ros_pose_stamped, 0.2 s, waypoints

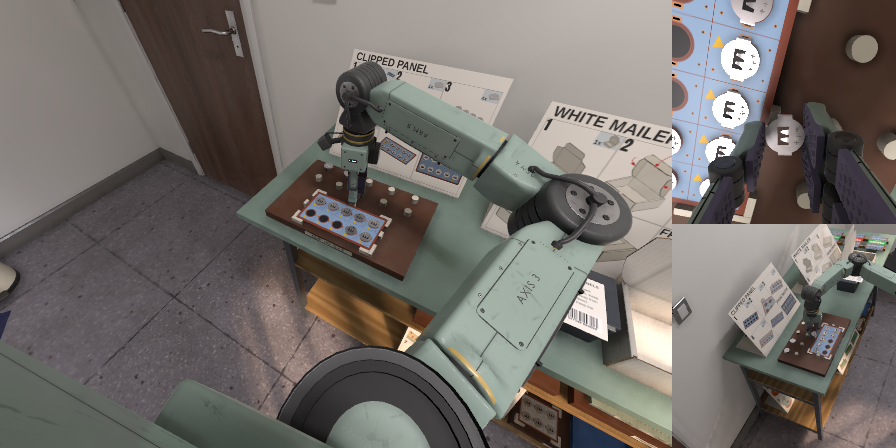R 692 153 74, 1 0 -100, 100 9 1, 25. Base. Camera 228 27 518, 60 23 -77, 35 -94 0
pose: {position: {x: 0.6923, y: 0.1526, z: 0.0737}, orientation: {x: 0.676, y: 0.737, z: 0.002, w: 0.004}}
gripper: {position: 0.0248}
base: {forward: 0.0000, left: 0.0000, turn_left: 0.000}

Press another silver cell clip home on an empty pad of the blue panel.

pose: {position: {x: 0.6427, y: 0.1610, z: 0.0725}, orientation: {x: 0.729, y: 0.685, z: -0.001, w: -0.001}}
gripper: {position: 0.0167}
base: {forward: -0.0001, left: 0.0000, turn_left: 0.000}
